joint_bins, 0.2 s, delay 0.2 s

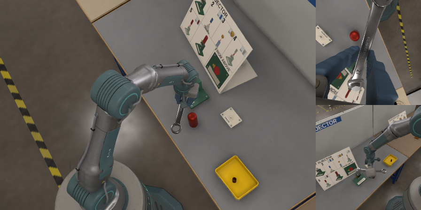R joints -31 31 111 14 42 -37, 427 290 191, -14 11 -98, -82 54 18, 25. Torso joints 254. Base. Camera 347 -415 1680, -1 43 -90, 94 -31 -16

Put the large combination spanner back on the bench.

128 127 130 128 127 130 1 128 128 128 128
